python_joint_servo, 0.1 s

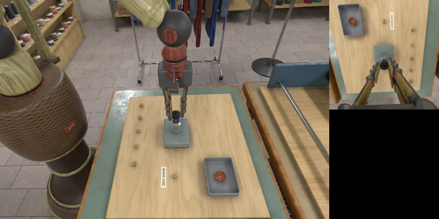R joints -9 25 25 79 0 51 -105, 669 98 137, 0 0 -100, -91 -41 0, 25. Torso joints 258. Camera 864 -331 623, -34 62 -71, 90 43 -6
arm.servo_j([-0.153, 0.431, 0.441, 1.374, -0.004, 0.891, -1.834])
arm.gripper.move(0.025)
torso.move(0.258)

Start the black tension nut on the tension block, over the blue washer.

arm.servo_j([-0.153, 0.434, 0.442, 1.372, -0.005, 0.890, -1.702])
arm.gripper.move(0.015)
